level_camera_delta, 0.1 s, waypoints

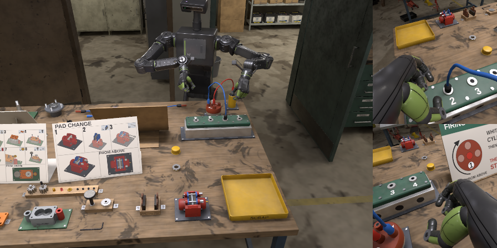R 28 922 1784, 54 74 -40, -59 -1 -81, 14, tips 18 27 106, 17 68 108, 6 44 74, -10 41 66, -22 39 60. L 271 880 1610, -49 87 -2, -4 0 100, 17, tips 17 -24 107, 17 -70 108, 6 -43 74, -10 -40 66, -22 -39 60. Base. Camera 1106, 0 55 83, 100 0 0

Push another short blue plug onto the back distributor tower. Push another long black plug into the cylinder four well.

R395503500512483520499t500500500i500500500m500500500r500500500l500500500 L470434548500510489499t501499500i500499500m500500499l500500500 B500500500
